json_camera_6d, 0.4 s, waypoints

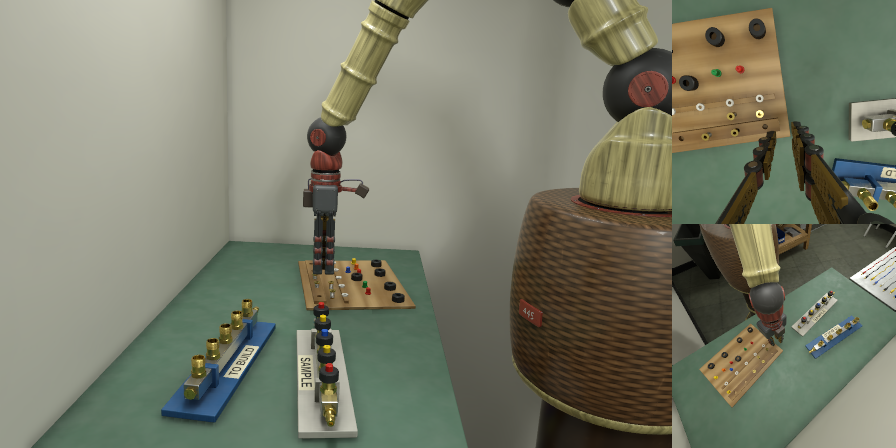R -27 86 1245, -3 97 23, 2 23 -97, 23. Base. Camera 1333, 3 -97 -24
{"arm": {"position": [-0.027, 0.086, 1.245], "rotation": [0.999, 0.024, 0.025, 0.019, 0.232, -0.972], "gripper": 0.023}, "base": [0.000, 0.000, 0.000]}

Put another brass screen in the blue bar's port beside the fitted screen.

{"arm": {"position": [-0.007, 0.114, 1.299], "rotation": [1.000, 0.021, 0.024, 0.018, 0.240, -0.971], "gripper": 0.023}, "base": [0.000, 0.000, 0.000]}
